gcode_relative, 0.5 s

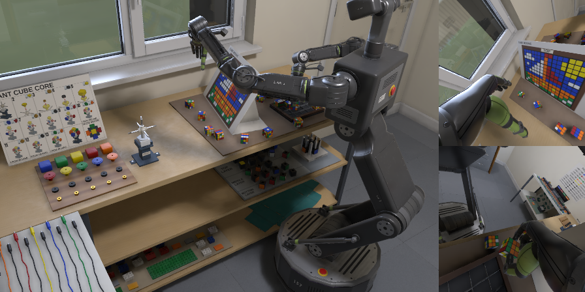R 366 -85 107, 1 0 -100, -43 90 0, 18, tips 17 24 107, 18 70 108, 6 44 64, -10 41 57, -21 41 52. L 651 254 339, 0 -1 -100, -67 74 -1, 96, tips 15 12 123, 21 -106 124, 4 -106 125, -13 -107 122, -28 -104 102. Base. Camera -529 1457 1086, 54 -61 -58, -73 -68 3

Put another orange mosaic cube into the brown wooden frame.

T1 G91 G1 X-1.6 Y-88.9 Z-10.1 A0.5 B0.1 C-34.4 S2.8
T1 M100 (middle) 0.0 1.0 -0.7
T1 M100 (ring) 0.3 1.7 -0.5
T1 M100 (little) -0.4 1.1 -1.1
T2 G91 G1 X-0.2 Y-0.4 Z0.1
